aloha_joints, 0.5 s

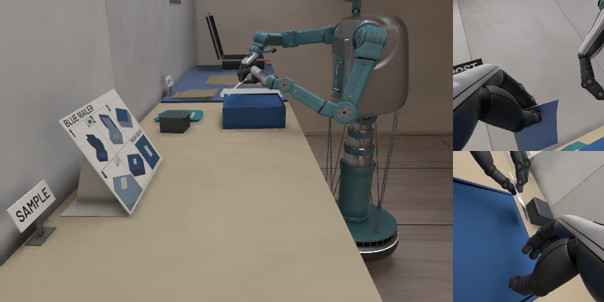R joints 88 40 -80 101 70 -58 21, 552 -104 183, 2 2 -100, 74 67 3, 40, tips 16 19 125, 21 74 125, 4 75 125. L joints 20 12 -26 110 0 -16 31, 574 42 205, 72 -53 -45, -52 2 -85, 0, tips 16 -40 124, 21 -51 124, 5 -52 124. Torso joints 294. Base. Camera 570 1845 503, 5 -94 -34, -100 -4 -2
[0.345, 0.203, -0.448, 1.917, 0.007, -0.287, 0.540, 0.00, 0.016, -0.040, 0.124, 0.021, -0.051, 0.124, 0.005, -0.052, 0.124, 1.540, 0.703, -1.404, 1.756, 1.230, -1.011, 0.364, 0.42, 0.016, 0.019, 0.125, 0.021, 0.074, 0.125, 0.004, 0.075, 0.125, 0.294, 0.000, 0.000, 0.000]

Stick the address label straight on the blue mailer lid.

[0.171, 0.021, -0.456, 1.972, -0.120, -0.243, 0.492, 0.00, 0.020, -0.050, 0.121, 0.020, -0.043, 0.121, 0.005, -0.049, 0.122, 1.539, 0.702, -1.404, 1.756, 1.230, -1.011, 0.364, 0.42, 0.016, 0.019, 0.125, 0.021, 0.074, 0.125, 0.004, 0.075, 0.125, 0.294, 0.000, 0.000, 0.000]
